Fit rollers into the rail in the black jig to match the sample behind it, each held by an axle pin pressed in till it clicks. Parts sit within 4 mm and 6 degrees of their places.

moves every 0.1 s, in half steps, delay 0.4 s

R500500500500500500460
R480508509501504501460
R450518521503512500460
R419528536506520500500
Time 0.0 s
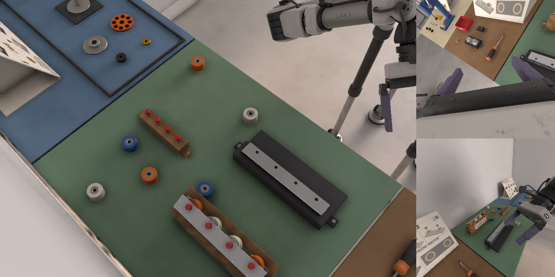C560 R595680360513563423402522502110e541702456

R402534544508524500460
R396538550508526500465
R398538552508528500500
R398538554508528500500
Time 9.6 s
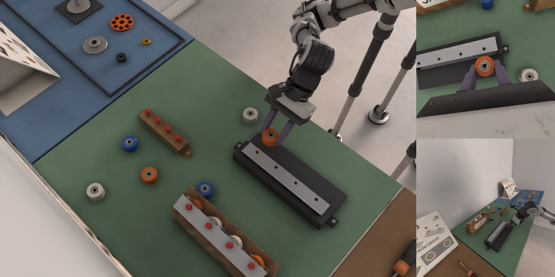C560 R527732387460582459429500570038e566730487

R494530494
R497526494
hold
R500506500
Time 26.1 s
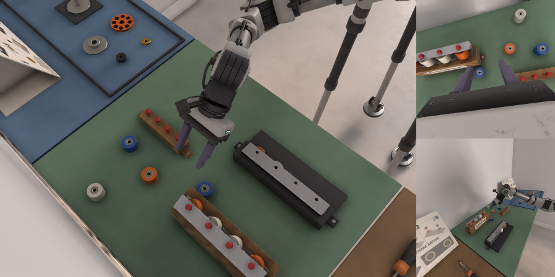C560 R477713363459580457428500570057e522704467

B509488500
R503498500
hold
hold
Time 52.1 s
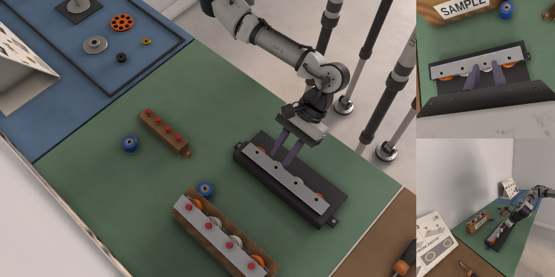C560 R529731371456579457431501572028e496682461

R388492548501504499500
R386492546501504499500
R388492548501504499500
R391494545503502497500
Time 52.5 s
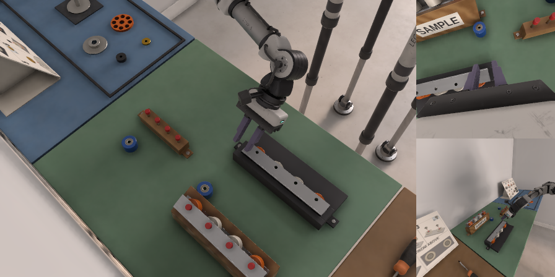C560 R506729381456580459432500573028e496678485

R406504535503504497500
R425512520
R459512508
hold
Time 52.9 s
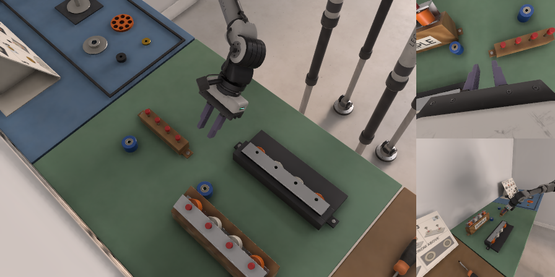C560 R484727390456581461434500575028e500675501

hold
hold
hold
R493510490
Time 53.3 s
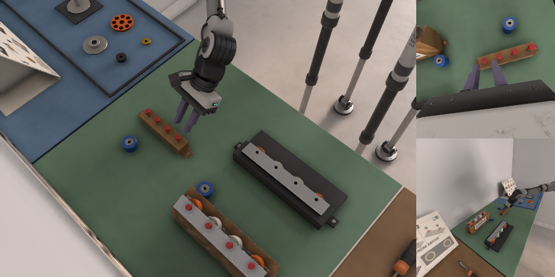C560 R471729394457582462434500575028e502674506

R485518481
R481524476501502499500
R485522481
R488520486
R491516492
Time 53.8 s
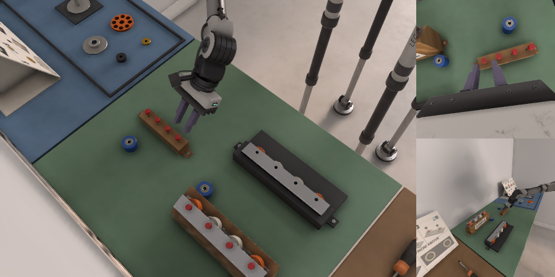C560 R471729393456582462435500576028e502675505

R496510496
hold
hold
R500500500
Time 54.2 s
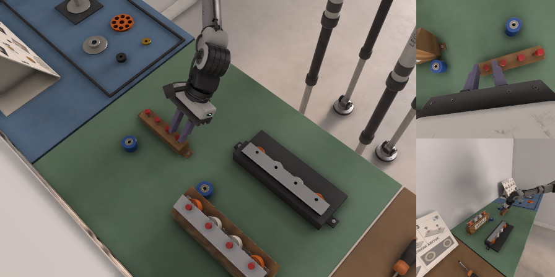C560 R467734389457582463435500576028e500677500

hold
hold
R500500500500500500472
hold
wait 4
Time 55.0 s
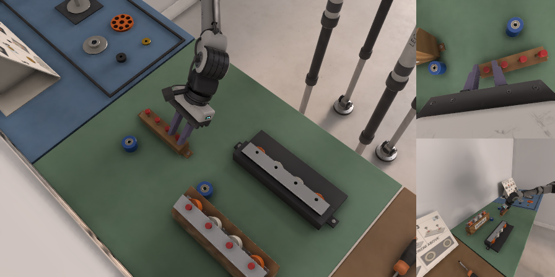C560 R467735389457582463435500576028e500678500

R500488500
R500468500
R500450500
R500444500
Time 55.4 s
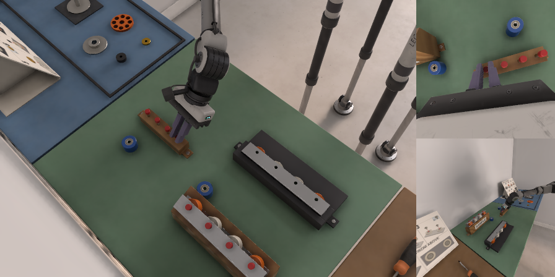C560 R467735389457582463435500576012e500678500

R513446493500498500500
R535450481500496500500
R564464465500492500500
R587482453500490500500e488484461
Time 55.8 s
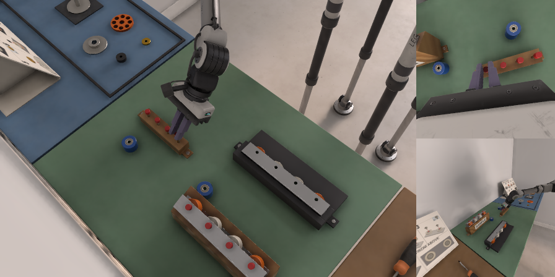C560 R467730389457582463435500576012e500675500

R599496446500490500500e486488448
R604500444500490500500
R605504445500488500500
R602498446500488500500
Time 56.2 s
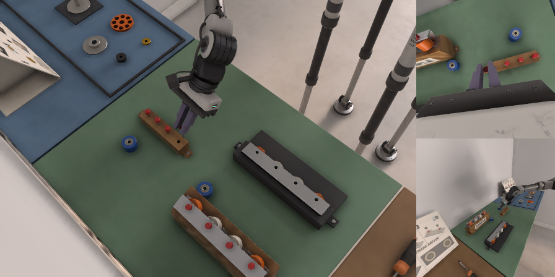C560 R473720386458582462433500574012e499670498

R602500446500488500500
R602502446500490500500
R604502444499490499500
R602502446500490500500
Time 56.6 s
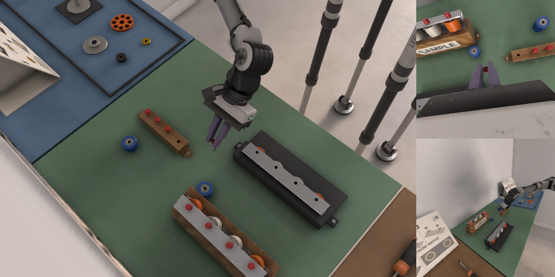C560 R491720376460582459429500570012e496668486

R602500446500488500500
R604500444500488500500e513492399
R604500444499488499500
R602500446499488501500
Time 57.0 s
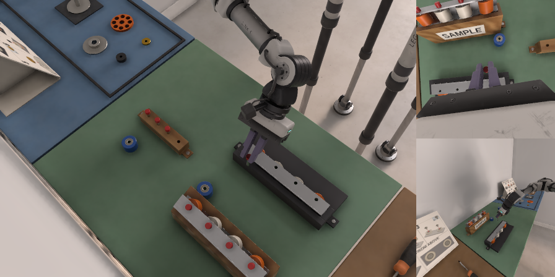C560 R514720364464582456423500564012e495669470

R591504454500490500500
R571508463500490500500
R545512476500490500500
R522516488499492499500
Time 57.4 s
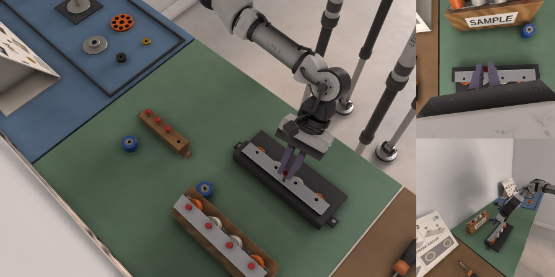C560 R535720353467582453418500557012e497668450

R510512496
R503506500500498500500
hold
hold
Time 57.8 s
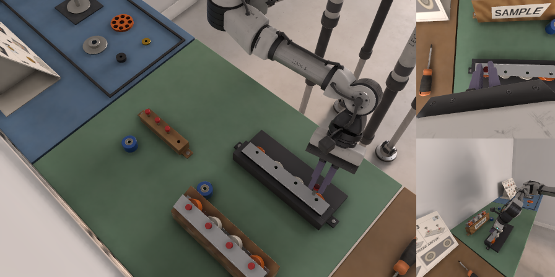C560 R549721345470582452415499552012e502669436

hold
hold
R501510499
R503522497
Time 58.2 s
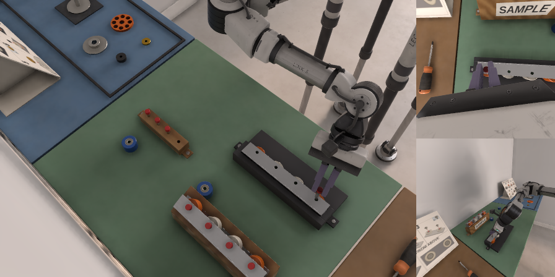C560 R551723345471582450413500550012e502670435

R503530497
R500530497
R500530500
R500530500
R500532503
R499532501
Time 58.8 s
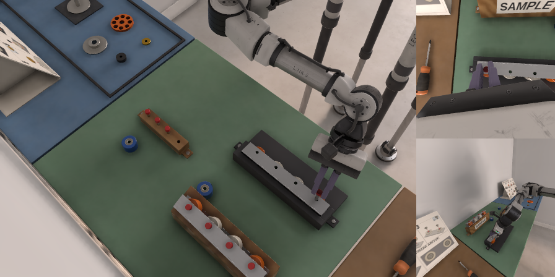C560 R551726344471582450413500550012e503672434

R499538501
R500538500
R500526500
hold
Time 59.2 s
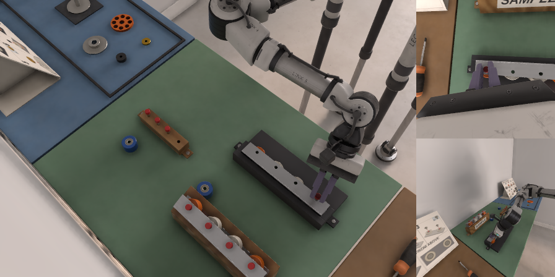C560 R551731344471581450413500550012e503675434

R499512501
R499504501
hold
hold
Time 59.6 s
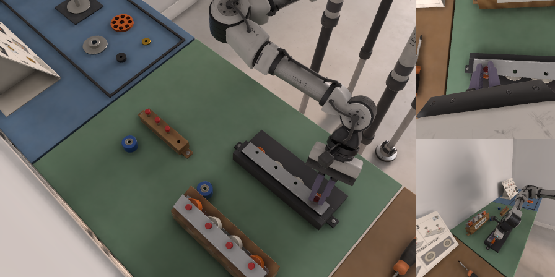C560 R551735344471581449413500550012e503677434

hold
R500504500501500499516
hold
hold
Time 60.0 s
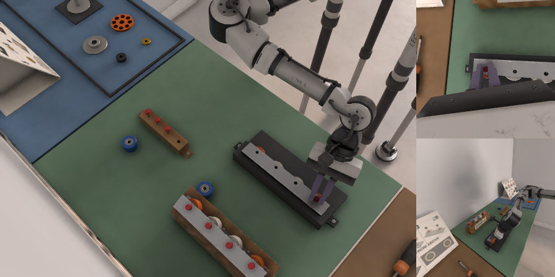C560 R551735344471582450413500550012e503677434

hold
R500502500
hold
R493490507501502501500
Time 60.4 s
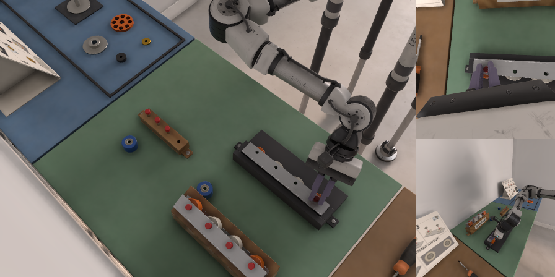C560 R551735344472582450413500550019e503677435

R481468523501506501500
R456460541500510500500
R429472554500510500500
R409492560500510500500e470486601
R402498561500510500500e474482608
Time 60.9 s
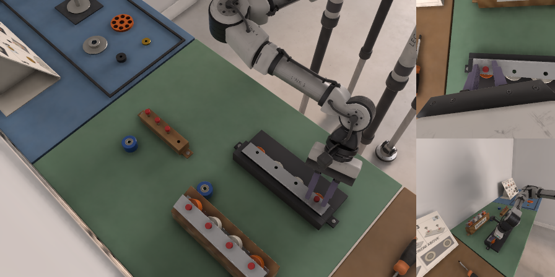C560 R551735345471582451413500550028e503677435

R404498563500508500500e480484614
R404498563500508500500
R404496563500510500500
R402498561500510500500
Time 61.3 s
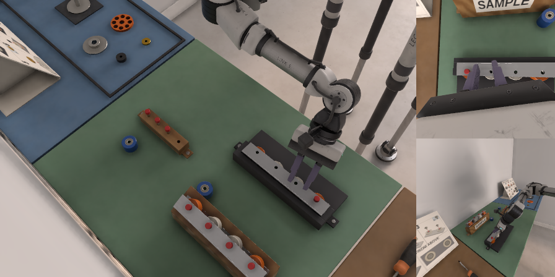C560 R538729354468582452417500556028e498673449

R402496561500510500500
R404496563500508500500
R404496563500508500500
R404498563500510500500
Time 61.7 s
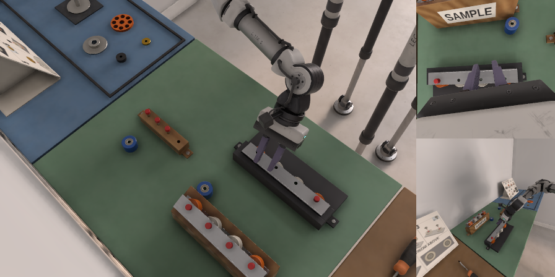C560 R519729367465582454420500561028e495671471

R404498563500510500500
R405498561501510499500
R402498561501508499500
R402498561501508501500
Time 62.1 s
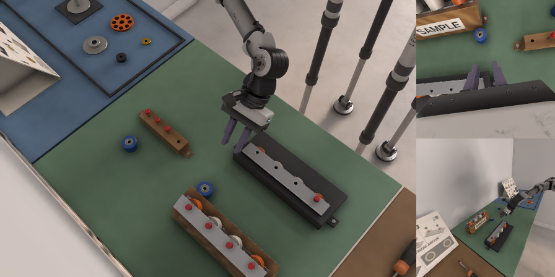C560 R500728379463582456424500565028e497669491

R412502554501510501500
R429512537500512500500
R451516519500510500500
R475510506
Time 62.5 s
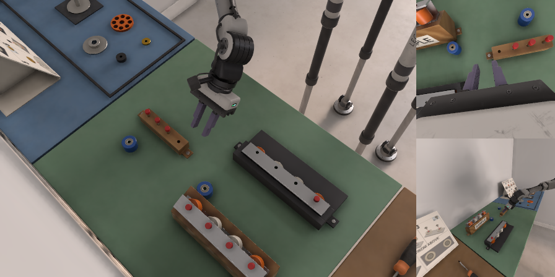C560 R480727391460582459429501570028e501668505

hold
R501498499500502500500
hold
R500500500
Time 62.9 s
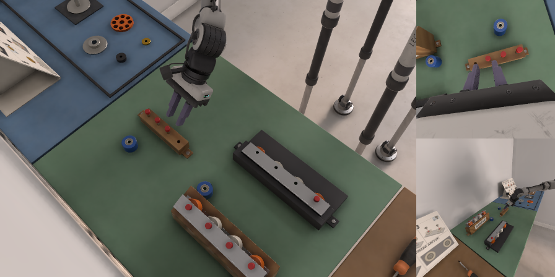C560 R465729400457582462434500575028e504668510

hold
hold
hold
R487512488
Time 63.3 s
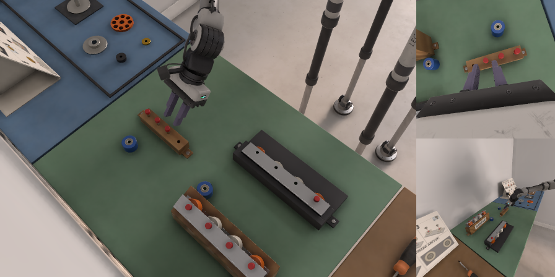C560 R464729400457582463435500576028e504669510

R476524479
R474532478
R481528485
hold
R497504497
hold
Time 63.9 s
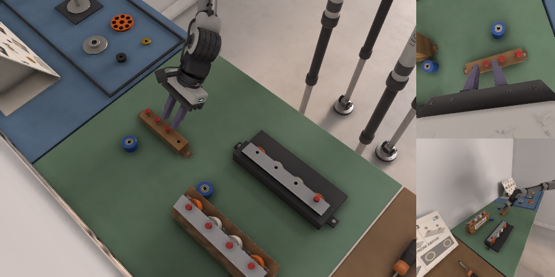C560 R462731398457582462435500576028e502670507

hold
hold
R500500500499500501472
hold
hold
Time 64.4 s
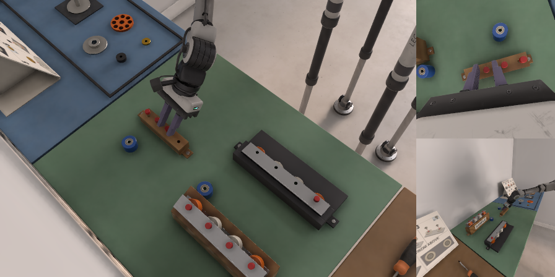C560 R460735396457582463435500576028e501672505

hold
hold
hold
hold
hold
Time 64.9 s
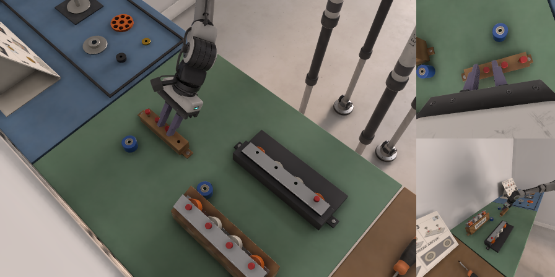C560 R460735396456582462435500576028e502673505

R500488500
R500466500
R500448500
R501440501
R518444493500498500500
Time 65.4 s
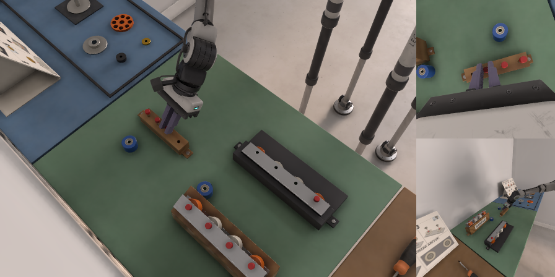C560 R460735396456582462435500576012e502673505

R546454475500496500500e497464489
R577470460500492500500
R597484451500490500500
R608498445500490500500
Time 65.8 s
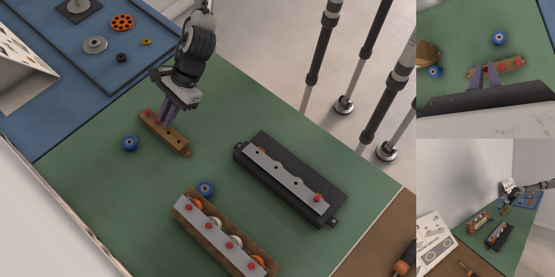C560 R460725396456582462435500576012e502668506

R609502444500490500500
R609502444500490500500
R609500444500490500500
R611500445501490499500e484494421
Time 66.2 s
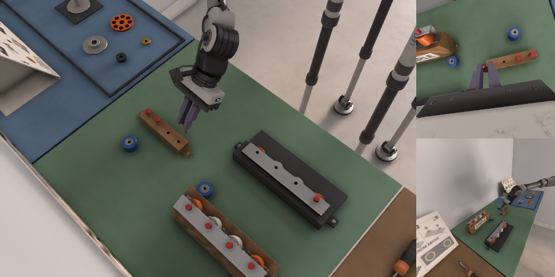C560 R473719389458581460431500573012e501663502

R611500445500490500500e487492415
R611500445500490500500
R609502444500488500500
R609502444500488500500
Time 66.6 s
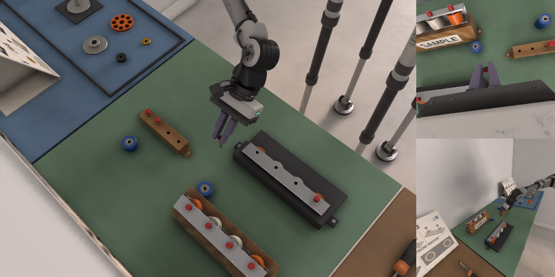C560 R498720377461581457426500567012e497663490

R608502445500490500500
R599502451500490500500
R580506460500490500500
R553512473499492499500
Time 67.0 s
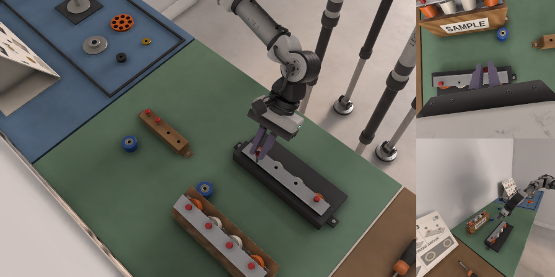C560 R520720366464582455421500561012e495662472

R528516485499494499500
R511514494
R501506499500496500500
R500502500
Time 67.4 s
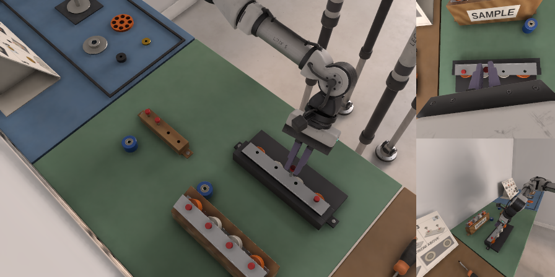C560 R538721357467582452417499556012e497664452

hold
hold
hold
R500510497
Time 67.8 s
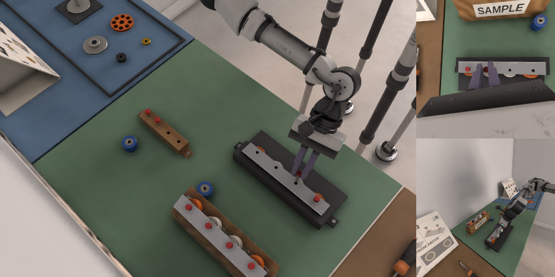C560 R541723355469582451416500554012e498666449

R498520496e504502490
R500528497e503504491
R499528499e503508494
R499530501500500500500e500520500
R499528501
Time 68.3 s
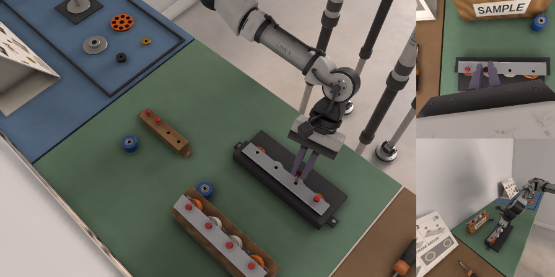C560 R541724355469582451416500553012e498666449

R499530501
R500532500
R500538500
R500542500
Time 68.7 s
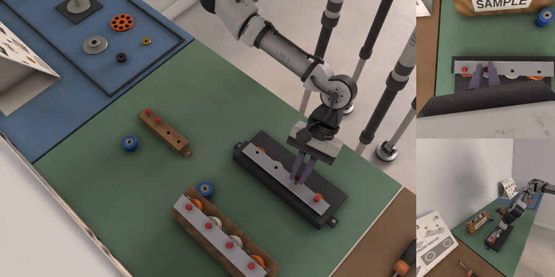C560 R540730355469581451416500554012e498668448

R499528501
hold
R499510501
R500502500
